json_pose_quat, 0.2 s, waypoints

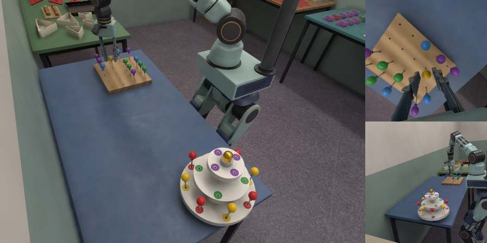R 394 -463 92, 0 0 -100, 84 -55 0, 40. Base. Camera 648 637 701, -40 -59 -70, -86 51 7
{"arm": {"position": [0.394, -0.463, 0.092], "rotation": [0.001, -0.880, -0.475, 0.000], "gripper": 0.040}, "base": [0.000, 0.000, 0.000]}

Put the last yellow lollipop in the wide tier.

{"arm": {"gripper": 0.021}}
